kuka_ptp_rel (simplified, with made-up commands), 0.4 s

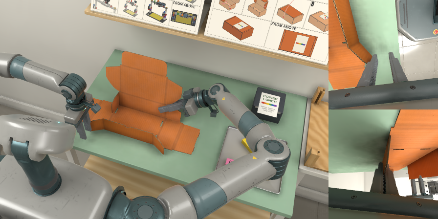R joints 83 43 -95 88 -39 52 -65, 635 -86 48, -10 83 -55, -98 0 18, 2. L joints 90 41 -91 135 90 -90 4, 426 156 43, 0 0 -100, -100 1 0, 30. Torso joints 609. Base. Camera -221 -387 1157, 60 20 -78, 34 -94 1

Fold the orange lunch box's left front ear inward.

R: PTP_REL {A1 0.12, A2 1.29, A3 -0.03, A4 2.80, A5 -2.03, A6 -2.69, A7 -0.79}
R: GRIP(0.0)
L: PTP_REL {A1 -0.14, A2 -3.18, A3 0.29, A4 -10.15, A5 -0.20, A6 -0.05, A7 -7.03}
L: GRIP(71.5)
